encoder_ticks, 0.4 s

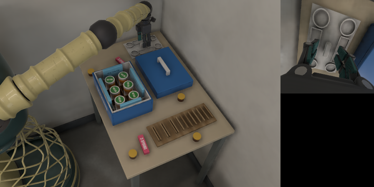R joints 102 -6 43 49 -46 -66 47, 940 131 47, 1 0 -100, -11 -99 0, 59. Torso joints 596. Base. Camera 278 -939 1161, 31 52 -79, 86 -51 0
3214,1974,2542,2604,1523,1300,2579,59,596,0,0,2048

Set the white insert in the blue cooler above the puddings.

3207,1972,2537,2603,1522,1309,2580,59,596,0,0,2048
